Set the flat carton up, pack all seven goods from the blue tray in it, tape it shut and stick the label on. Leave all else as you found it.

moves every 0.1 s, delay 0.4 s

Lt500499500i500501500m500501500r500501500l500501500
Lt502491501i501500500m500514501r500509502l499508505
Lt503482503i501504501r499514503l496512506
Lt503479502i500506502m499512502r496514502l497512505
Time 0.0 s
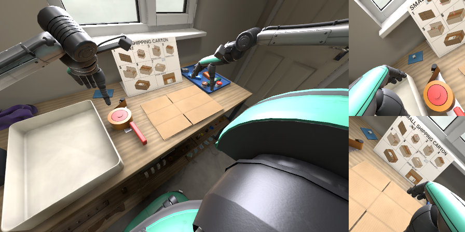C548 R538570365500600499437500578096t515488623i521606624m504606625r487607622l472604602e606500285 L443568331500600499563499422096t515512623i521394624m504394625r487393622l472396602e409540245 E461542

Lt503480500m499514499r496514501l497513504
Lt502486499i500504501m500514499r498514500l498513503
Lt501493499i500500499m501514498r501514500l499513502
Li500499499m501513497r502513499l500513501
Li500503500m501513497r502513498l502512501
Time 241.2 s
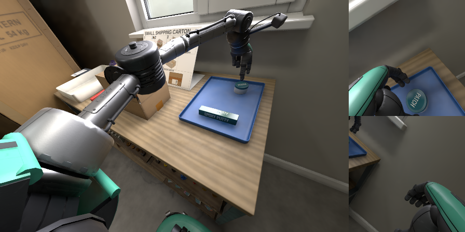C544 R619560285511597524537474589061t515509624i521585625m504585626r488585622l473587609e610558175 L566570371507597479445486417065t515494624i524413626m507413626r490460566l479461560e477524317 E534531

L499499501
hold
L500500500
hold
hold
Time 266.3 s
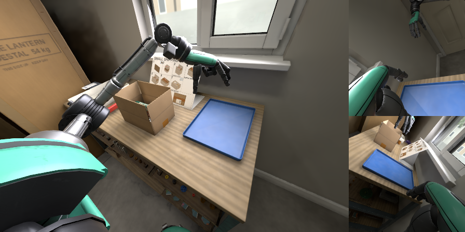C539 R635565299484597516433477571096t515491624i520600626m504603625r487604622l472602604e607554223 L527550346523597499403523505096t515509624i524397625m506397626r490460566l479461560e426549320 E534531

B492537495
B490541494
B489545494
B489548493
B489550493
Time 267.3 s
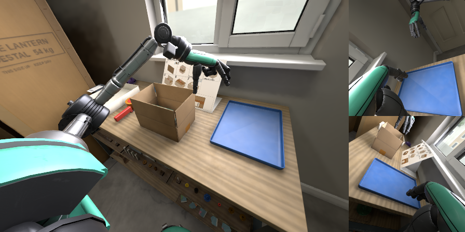C539 R635564299484597516433477571096t515491624i520600626m504603625r487604622l472602604e607554223 L527550346523597499403523505096t515509624i524397625m506397626r490460566l479461560e426549320 E534531

B486561491
B486561492
B486562492
B486562491
B486561491
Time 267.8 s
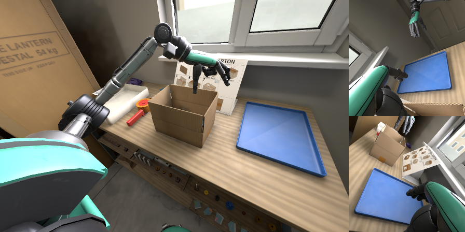C539 R635564299484597516433477571096t515491624i520600626m504603625r487604622l472602604e607554223 L527550346523597499403523505096t515509624i524397625m506397626r490460566l479461560e426549320 E534531

B486560492
B486559492
B486557492
B487555492
B488553493
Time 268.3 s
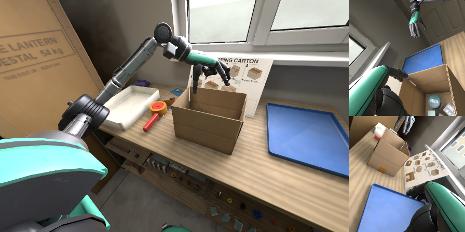C539 R635564299484597516433477571096t515491624i520600626m504603625r487604622l472602604e604554224 L527550346523597498403523505096t515509624i524397625m506397626r490460566l479461560e424549322 E534531

B488550493
B489547493
B490545494
B490542495
B491537495
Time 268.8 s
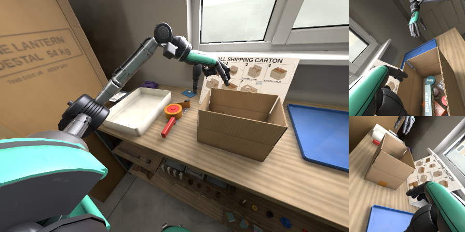C539 R635564299484597516433477571096t515491624i520600626m504603625r487604622l472602604e607554223 L527550346523597499403523505096t515509624i524397625m506397626r490460566l479461560e426549320 E534531

B492533495
B493530496
B494526496
B496521497
B496516498
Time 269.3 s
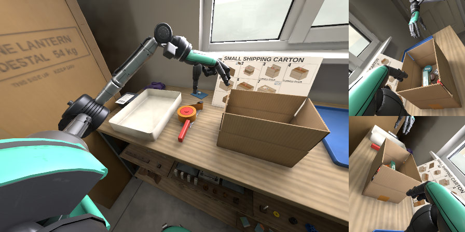C539 R635564298484597516433478571096t515491624i520600626m504603625r487604622l472602604e608554222 L527550346523597498403523505096t515509624i524397625m506397626r490460566l479461560e427549320 E534531

B497511498
B498507499
hold
hold
hold
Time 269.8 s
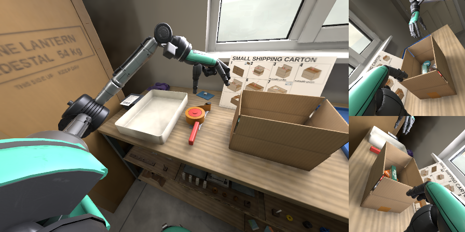C539 R635564298484597516433478571096t515491624i520600626m504603625r487604622l472602604e607554222 L527550346523597498403523505096t515509624i524397625m506397626r490460566l479461560e427549320 E534531

hold
hold
hold
Lt500501499i500498499
Lt500508497i499490496m500494498r499499505l500500502
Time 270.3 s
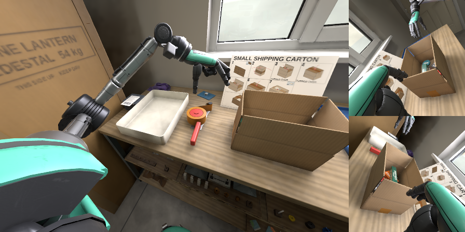C539 R635565299484597516433477571096t515491624i520600626m504603625r487604622l472602604e607554223 L527550346523597498403523505096t515509624i524397625m506397626r490460566l479461560e426549320 E534531

Lt498517492i498484491m499489494r498488532l500499518
Lt501522487i497480487m498480488r497452548l496476542
Lt500519486i498483486m498480486r497416531l490436537
Lt499510491r500429508l488418504
Lt500504496i500495495m499493494l493443485
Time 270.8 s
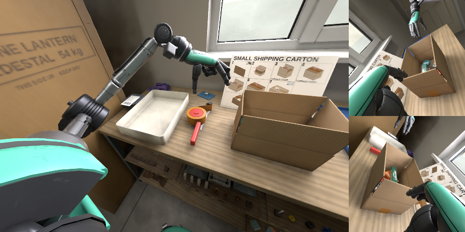C539 R635564299484597516433477571096t515491624i520600626m504603625r487604622l472602604e607554223 L527550346523597499403523505096t515511623i524394624m506395625r490460567l479461560e426549320 E534531

Lt501501497r501485493l500478485
Lt500500499i500501500m500499499l502493493
R510504493 L500509499i500501501l502496495
R526511482500500499500 L502525498t500500501m500500501
R522517484 L503540498
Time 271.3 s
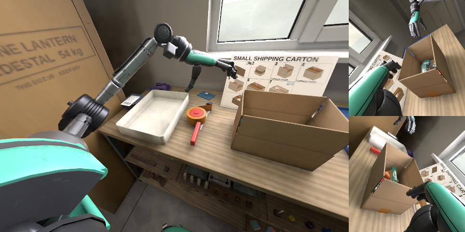C539 R635564299484597516433477571096t515491624i520600626m504603625r487604622l472602604e607554223 L527550346523597498403523505096t515536608i521371607m504371609r488377609l467381590e426549320 E534531

R502520497 L504548497501500501500
R487518507 L502551498
R482512510 L501549499
R486507508 L500535499
L500515499
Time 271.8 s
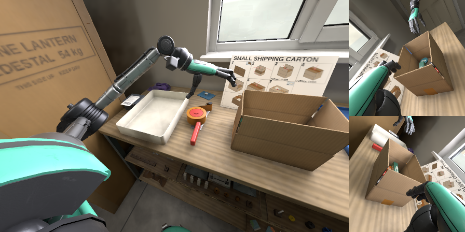C539 R642569294485597516433478571096t515491624i520600626m504603625r487604622l472602604e608552221 L528560345523597499403523505096t515536607i521371608m504370609r488370606l470376584e424552319 E534531

hold
hold
hold
L500500500 E490499
E466496
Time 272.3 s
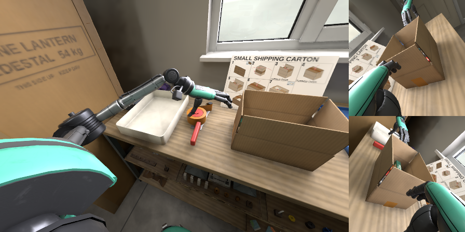C539 R636575297485598516433478571096t515491624i520600626m504603625r487604622l472602604e606559220 L529580344522597499403522505096t515536608i521372608m504370609r488370606l470376584e421558315 E534531

E432492
E400489
E378487
E373487
E385488
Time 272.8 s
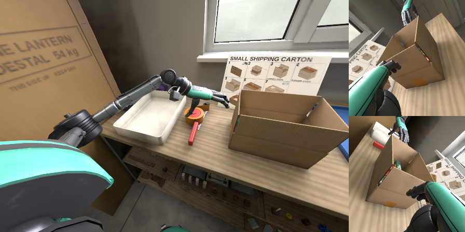C539 R633575303484598516430478568096t515491624i520600626m504603625r487604622l472602604e607559225 L524580345522597500403522501096t515536608i521372608m504370609r488370606l470376584e417558312 E532530

E413491
hold
hold
hold
hold
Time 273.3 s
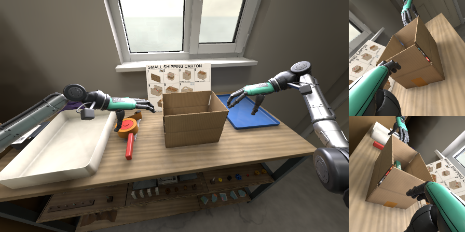C538 R569576363478598504404478518096t515491624i520600626m504603625r487604622l472602604e589560283 L454581338518598512418522447096t515536608i521372608m504370609r488370606l470376584e383559251 E498527

hold
hold
hold
R486499493 L513499504
R473499488 L525499508e507503516
R473500488 L527500509e507503517
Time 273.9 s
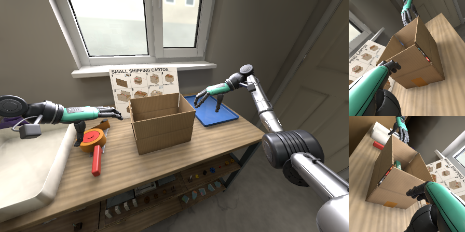C536 R544576372478598500402478502096t515491624i520600626m504603625r487604622l472602604e578560297 L435581328516597515429522434096t515536608i521372608m504370609r488370606l470376584e381559230 E488526

R479500491 L521500508
R481502492500500501500 L519502507i500499499
R481504493i501505498 L519504507
R481507493i502508497 L519507507i501497498
R482510493i503510497 L518509507500500500500
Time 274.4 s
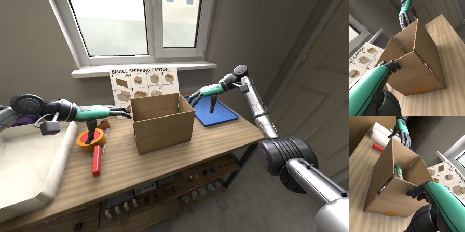C536 R535576368478598501402478502095t515490624i520599626m504603625r487604622l472602604e577565295 L444581331516598515429522434096t515536608i521372609m504370609r488370606l470376584e383560236 E488526

R482512493i503512496 L517511507i502495497
R483513494i504513496 L516512506i502494497
R485515494i503513495 L514514505i502495497
R487517495i503511496 L513517504i502496498
R489519496i502508497 L511519504i502498499
